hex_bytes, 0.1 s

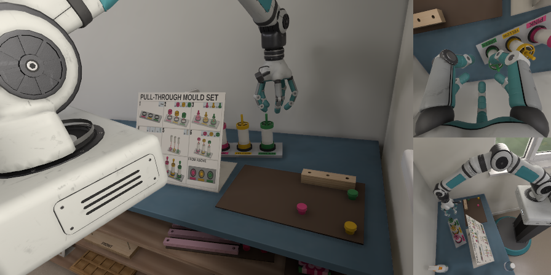R 186 303 826, -1 100 -1, 4 1 100, 55, tips 0 -35 146, 34 -11 147, 21 29 146, -21 28 146, -34 -11 147. Base. Camera 495, -6 42 90, 99 13 0

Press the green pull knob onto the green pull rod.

77170B86F7FC800837A79800800800800800800800800800800800800800800800800800800
